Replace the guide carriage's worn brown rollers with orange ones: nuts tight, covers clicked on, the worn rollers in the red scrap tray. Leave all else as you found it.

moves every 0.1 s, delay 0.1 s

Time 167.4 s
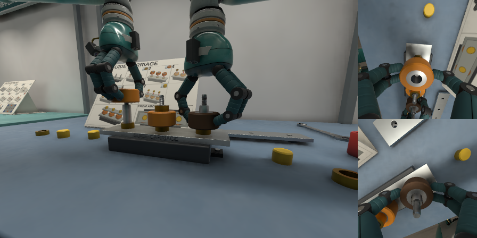C509 R512511310500600500570500428053t500462635i512532631m488533632e582456285 L471502322505600495526503597050t500534634i512467632m488466634e396450304

R500500500t500505498i500499500m500497499
Rt500511494i500497499m500494497
Rt500515493i500495498m500491496
Ri500494498
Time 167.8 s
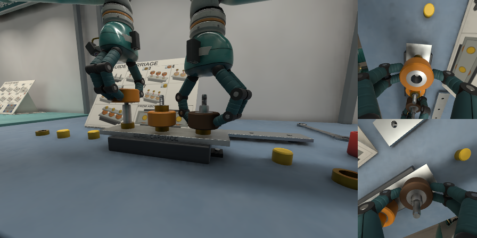C509 R512511310500600500570500428051t500463636i512531631m488533632e582456285 L471502322505600495526503597050t500534634i512467632m488466634e396450304

Rt500511495i500492497m500491496
L500500500
L500502500
L500505500
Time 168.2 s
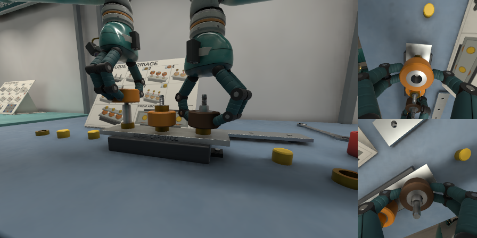C509 R512511310500600500570500428050t500464634i512530630m488532631e582456285 L471502322505600495526503597050t500534634i512467632m488466634e396450304

L500506500
L500505500
L500505500
L500505500
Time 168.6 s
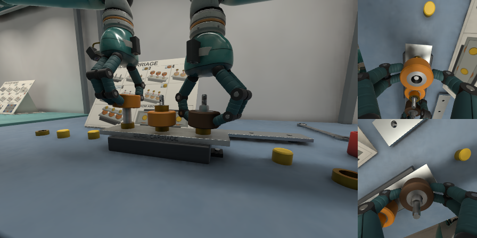C509 R512511310500600500570500428050t500464634i512530630m488532631e582456285 L471504322505600495526503597050t500534634i512467632m488466634e396451304

L500505500
L500505500
L500505500
L500505500
